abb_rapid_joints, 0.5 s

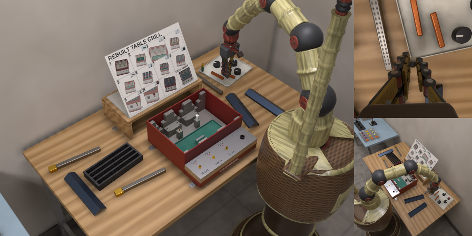R joints 25 36 33 73 -1 38 -13, 626 -273 91, 1 -1 -100, -19 -98 1, 11. Torso joints 293. Base. Camera -371 1207 1503, 48 -53 -70, -74 -67 0
MoveAbsJ [24.5,35.8,32.7,72.6,-0.7,37.9,-13.0], vmax, fine, tool0;
g_MoveTo 11.3;
Set_torso [292.7];
Set_base [0.0,0.0,0.0];

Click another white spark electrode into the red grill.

MoveAbsJ [17.1,22.4,32.8,82.5,-0.3,42.0,12.0], vmax, fine, tool0;
g_MoveTo 6.2;
